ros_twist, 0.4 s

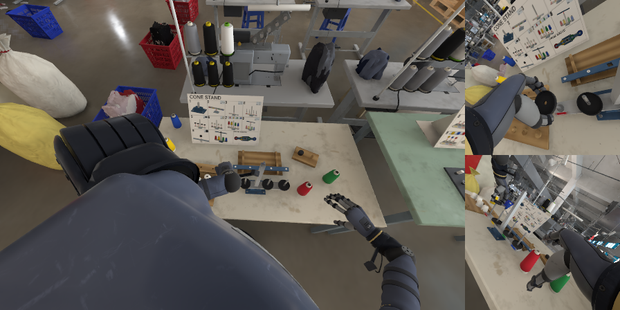R 493 -154 167, 12 59 -80, 20 77 60, 96, tips 15 -12 123, 21 106 124, 4 106 125, -13 107 122, -28 104 102. L 309 278 142, -1 0 -100, -50 -87 0, 54, tips 15 -12 124, 24 -80 125, 6 -80 125, -10 -42 56, -22 -42 51. Base. Head 44 60. Camera 98 46 889, 36 35 -87, 70 -72 0

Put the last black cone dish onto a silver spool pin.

right_twist: {linear: {x: 0.000, y: 0.000, z: 0.000}, angular: {x: 0.00, y: 0.00, z: 0.00}}
right_gripper: {position: 0.096}
right_thumb: {thumb_x: 0.000, thumb_y: 0.000, thumb_z: 0.000}
right_index: {index_x: 0.000, index_y: 0.000, index_z: 0.000}
right_middle: {middle_x: 0.000, middle_y: 0.000, middle_z: 0.000}
right_ring: {ring_x: 0.000, ring_y: 0.000, ring_z: 0.000}
right_little: {little_x: 0.000, little_y: 0.000, little_z: 0.000}
left_twist: {linear: {x: 0.002, y: -0.001, z: -0.047}, angular: {x: 0.00, y: 0.00, z: 0.00}}
left_gripper: {position: 0.039}
left_thumb: {thumb_x: 0.000, thumb_y: 0.000, thumb_z: 0.000}
left_index: {index_x: 0.000, index_y: 0.000, index_z: 0.000}
left_middle: {middle_x: 0.000, middle_y: 0.000, middle_z: 0.000}
left_ring: {ring_x: 0.000, ring_y: 0.000, ring_z: 0.000}
left_little: {little_x: 0.000, little_y: 0.000, little_z: 0.000}
cmd_vel: {linear: {x: 0.000, y: 0.000}, angular: {z: 0.000}}
head: {pan: 0.00, tilt: 0.00}
